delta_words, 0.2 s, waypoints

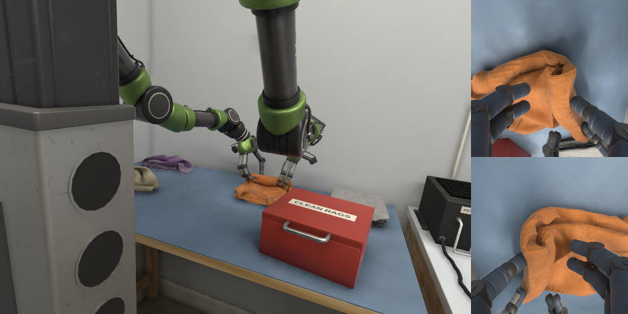R 197 338 1006, -30 95 4, -13 0 -99, 47, tips 0 -34 146, 12 32 147, -12 28 147. L 99 338 1048, 31 92 -23, 75 -9 66, 47, tips 0 34 146, 12 -31 147, -12 -30 146. Base. Camera 397, 2 25 97, 100 -7 0

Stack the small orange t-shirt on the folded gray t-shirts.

R right 5 up 3 away 11 open 4t500499500i500502500m500505500 L right 5 up 3 away 12 open 4t500501500i500498500m500496500
